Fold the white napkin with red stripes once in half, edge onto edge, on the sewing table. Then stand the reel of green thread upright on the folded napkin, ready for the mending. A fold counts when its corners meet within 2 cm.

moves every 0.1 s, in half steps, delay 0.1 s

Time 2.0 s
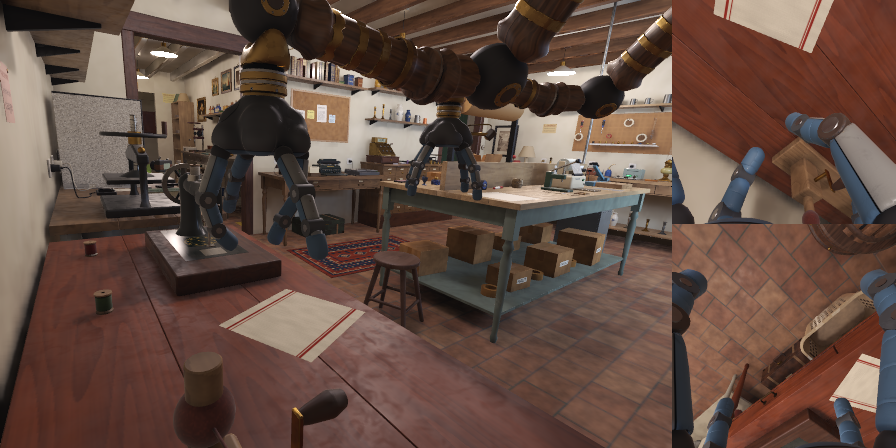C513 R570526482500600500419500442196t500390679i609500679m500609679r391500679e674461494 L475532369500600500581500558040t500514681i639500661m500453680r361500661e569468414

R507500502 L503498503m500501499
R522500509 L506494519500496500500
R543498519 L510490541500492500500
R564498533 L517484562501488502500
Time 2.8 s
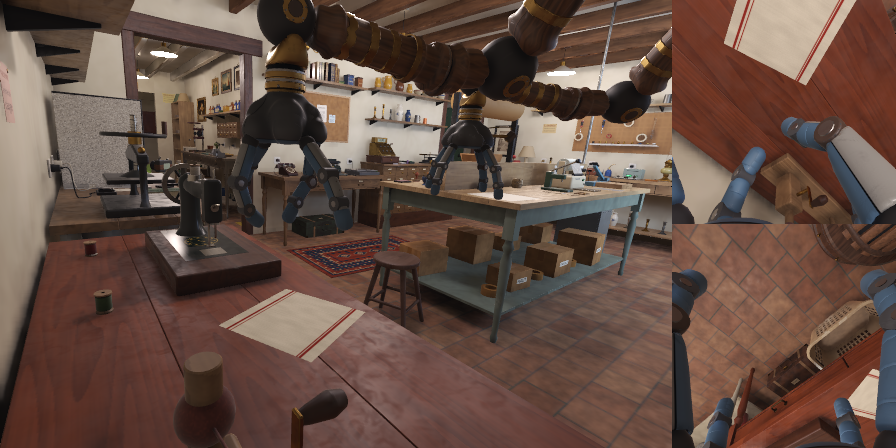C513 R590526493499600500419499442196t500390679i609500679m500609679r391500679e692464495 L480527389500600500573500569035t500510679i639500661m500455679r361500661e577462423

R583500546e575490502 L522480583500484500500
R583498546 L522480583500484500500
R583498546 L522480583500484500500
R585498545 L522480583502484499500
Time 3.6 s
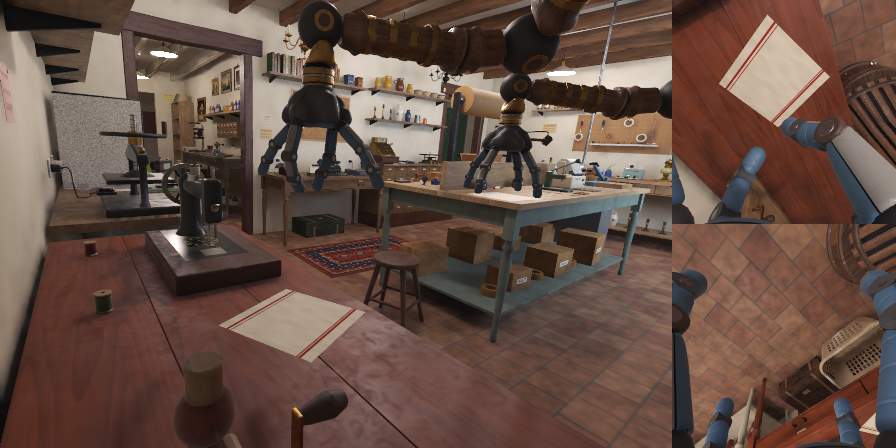C513 R626526513499600500419499441196t500390679i609500679m500609679r391500679e727459492 L490519426499600500553501585035t500510679i639500661m500455679r361500661e593447437

R536498517 L508490535502492499500
R517498507 L503496516
hold
L499500496
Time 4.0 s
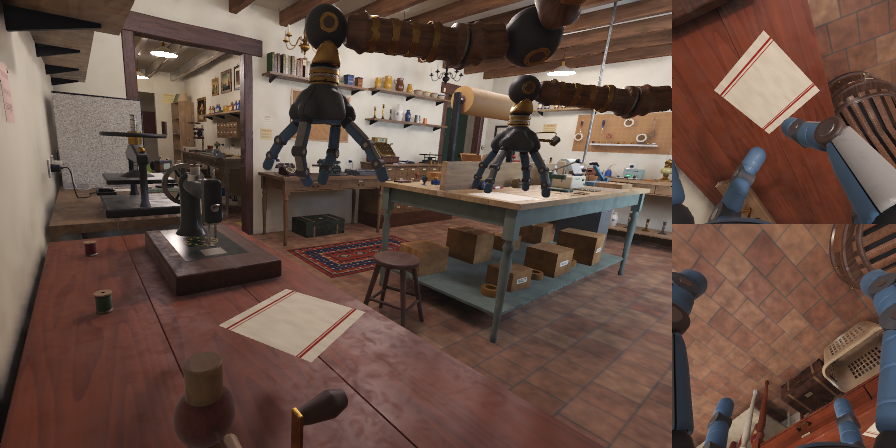C513 R633526517499600500419499441196t500390679i609500679m500609679r391500679e734457490 L492517433500600500549500587035t500510679i639500661m500455679r361500661e596443440

hold
hold
hold
R501496496 L499500496
L498500494
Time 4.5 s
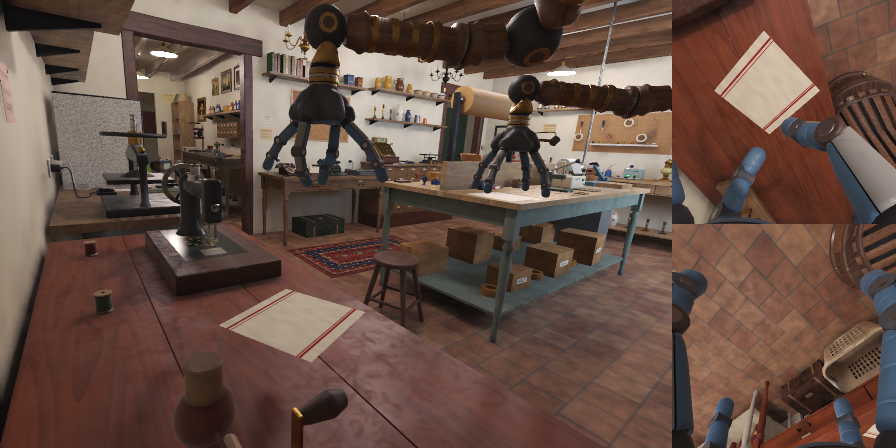C513 R633526517500600500419500442196t500390679i609500679m500609679r391500679e734457490 L492517433500600500549500587035t500510679i639500661m500455679r361500661e596443440

L498500494
R499498496
hold
hold
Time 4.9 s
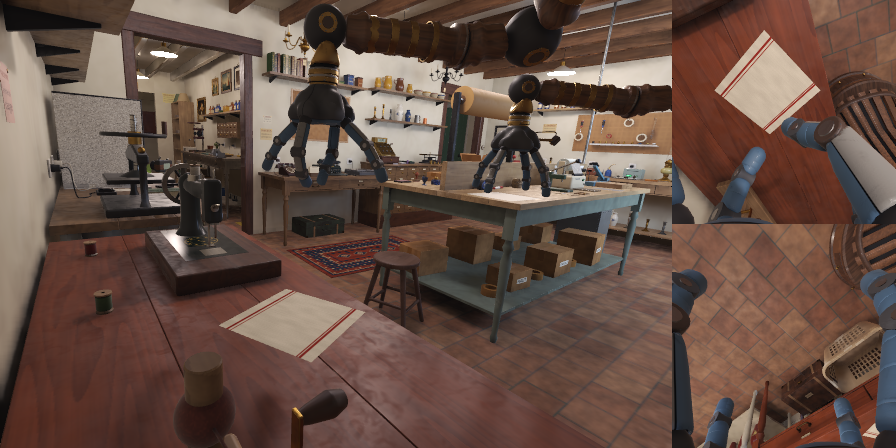C513 R633526517500600500419500441196t500390679i609500679m500609679r391500679e734457490 L491518433500600500549500587035t500510679i639500661m500455679r361500661e595443440

R501500496 L499502498
R501508496e496506506 L499510498e496510499
R499520496e496518506 L501520496e496522499
R499530498e495532504 L501530496e496532501
R499538498e494540502 L499540498e496538501
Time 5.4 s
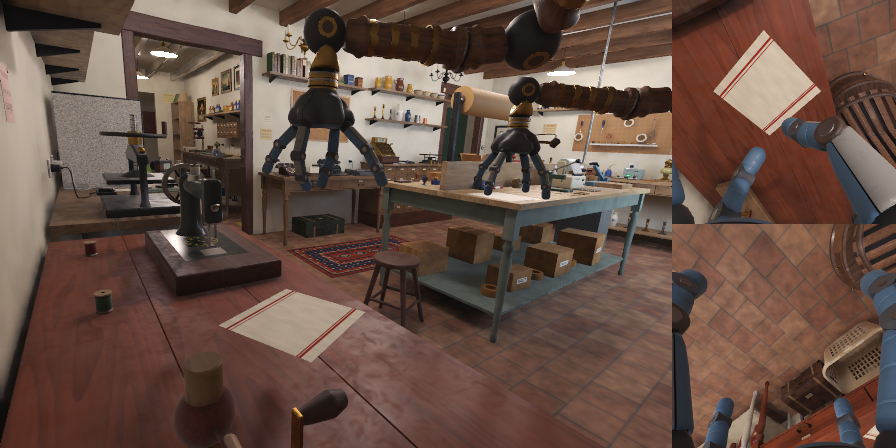C513 R633527517500600500419500442196t500390679i609500679m500609679r391500679e734459491 L491519433500600500549500587035t500510679i639500661m500455679r361500661e595446440

R499546498e494544502 L499548498e496544499
R499552496e496544499 L499552496e497548497
R501546496e496542501 L499546496e497544497
R501538496e496540501 L499540496500500500500e496540499
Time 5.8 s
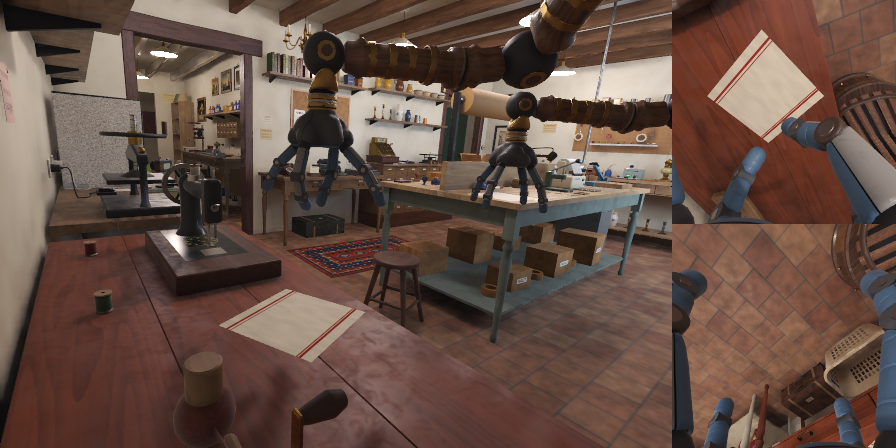C513 R633539517500600500419500442196t500390679i609500679m500609679r391500679e734469490 L491531433500600500549500587035t500510679i639500661m500455679r361500661e595455440

R499534498e495538504 L501534497e496538501
R499536498e495540504 L501536497e498538501
R499538496e494542502 L499540498e496540501
R499540496e494542502 L499544496e496542499
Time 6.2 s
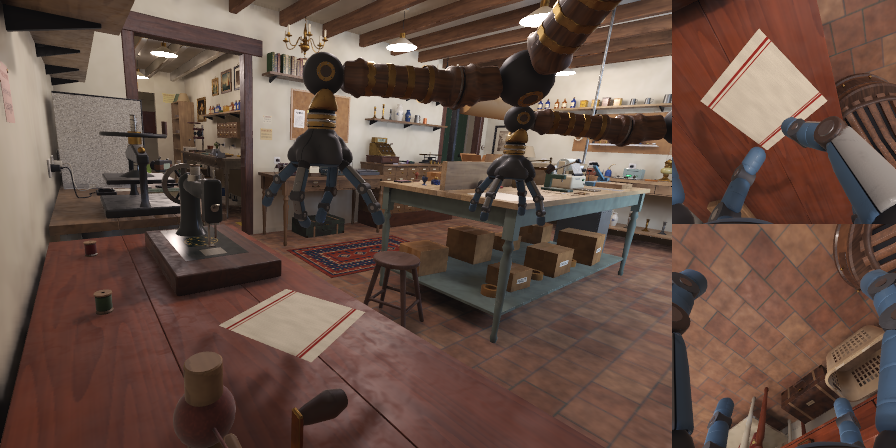C513 R633548517500600500419500442196t500390679i609500679m500609679r391500679e734477490 L492539433500600500549500587035t500510679i639500661m500455679r361500661e595464440

R499538498e495540504 L499540496e496540499
R501538497e497540503 L499538498e498540501
R501540496e496542501 L501540497e498542501
R499540496e494542502 L501540497e498542501
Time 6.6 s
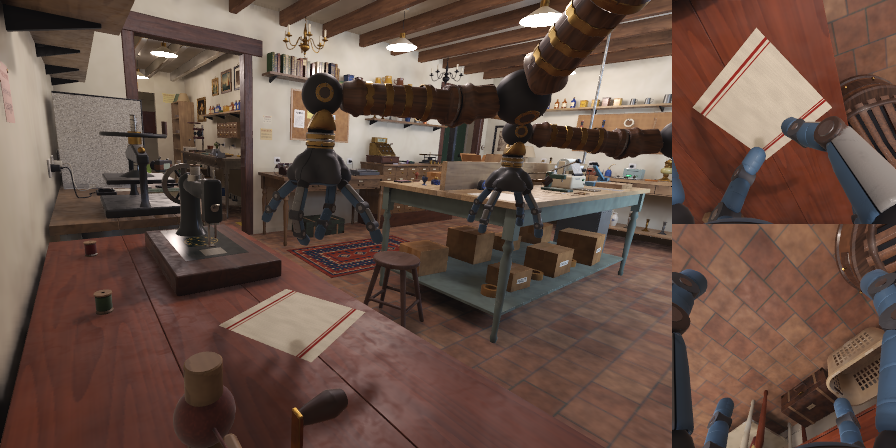C513 R633557517500600500419500442196t500390679i609500679m500609679r391500679e734487490 L491549433500600500549500587035t500510679i639500661m500455679r361500661e595473440

R499538498e495540504 L499538498e496540501
R499538498e497540503 L499540498e496540499
R499536498e496540501 L499538496e496540499
R499538498e496540501 L499538496e496540499
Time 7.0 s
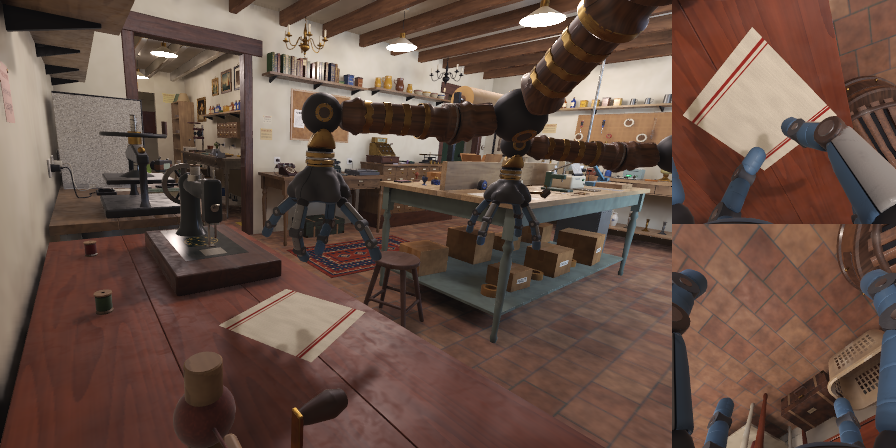C513 R633566517500600500419500442196t500390679i609500679m500609679r391500679e734496490 L491558433500600500549500587035t500510679i639500661m500455679r361500661e595482440

R501538496e497540503 L501538497e496540501
R501536496e497540503 L501538497e498540501
R499532498e495538504 L499534498e496538501
R499524498e496534506 L499524498e497532503
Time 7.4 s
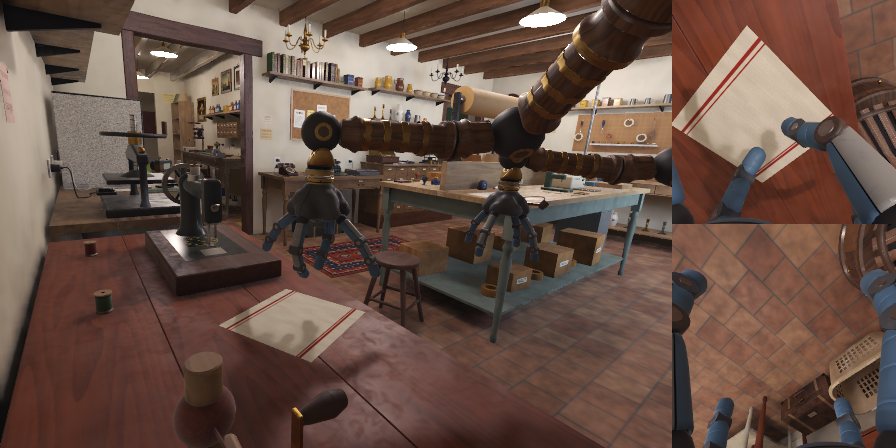C513 R633575517500600500419500441196t500390679i609500679m500609679r391500679e734505490 L492566433500600500549500587035t500510679i639500661m500455679r361500661e595491440

R499512498e496520506 L499514498e497518503
hold
L501500496
hold
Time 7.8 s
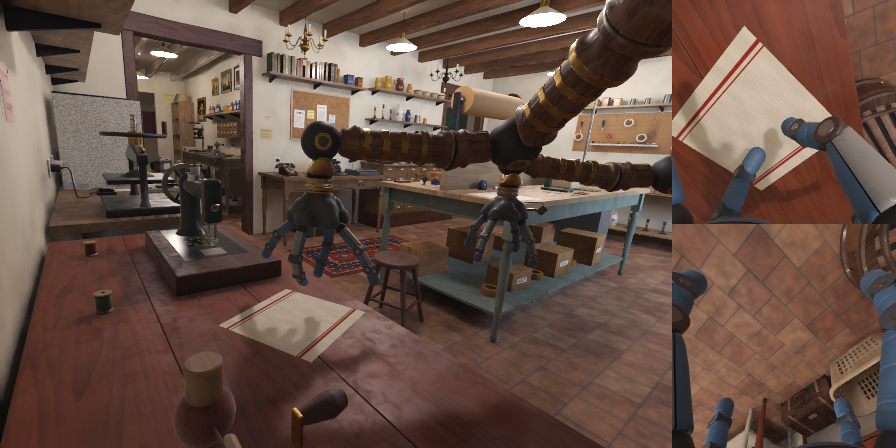C513 R633578517500600500419500441196t500390679i609500679m500609679r391500679e734509491 L491570433500600500549500587035t500510679i639500661m500455679r361500661e595495441

hold
hold
L499516496
L496534495
